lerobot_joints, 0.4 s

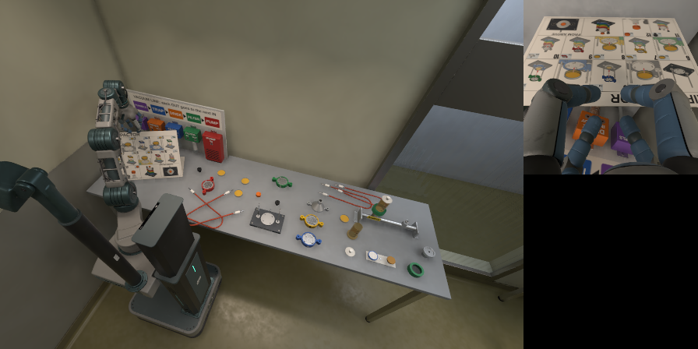R joints 50 15 16 64 4 93 -49, 338 -507 326, 6 -12 -99, 94 -34 10, 43, tips 0 -31 158, 31 0 158, 0 31 158, -31 0 158. Torso joints 594. Base. Camera -606 348 1183, 14 -65 -75, -96 -28 6
{"j1.pos": 50.0, "j2.pos": 15.2, "j3.pos": 15.8, "j4.pos": 63.6, "j5.pos": 3.7, "j6.pos": 92.9, "j7.pos": -48.8, "grip.pos": 27, "thumb_x.pos": 0.0, "thumb_y.pos": -31.0, "thumb_z.pos": 157.6, "index_x.pos": 31.0, "index_y.pos": 0.0, "index_z.pos": 157.6, "middle_x.pos": 0.0, "middle_y.pos": 31.1, "middle_z.pos": 157.6, "ring_x.pos": -31.1, "ring_y.pos": 0.0, "ring_z.pos": 157.6, "t1.pos": 593.5, "forward.pos": 0.0, "left.pos": 0.0, "turn_left.pos": 0.0}

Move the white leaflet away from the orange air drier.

{"j1.pos": 50.3, "j2.pos": 14.9, "j3.pos": 15.7, "j4.pos": 63.7, "j5.pos": 4.3, "j6.pos": 92.9, "j7.pos": -49.3, "grip.pos": 27, "thumb_x.pos": 0.0, "thumb_y.pos": -31.0, "thumb_z.pos": 157.7, "index_x.pos": 31.3, "index_y.pos": 0.0, "index_z.pos": 158.0, "middle_x.pos": 0.0, "middle_y.pos": 31.4, "middle_z.pos": 158.0, "ring_x.pos": -31.4, "ring_y.pos": 0.0, "ring_z.pos": 158.0, "t1.pos": 593.5, "forward.pos": 20.1, "left.pos": 0.1, "turn_left.pos": 0.5}
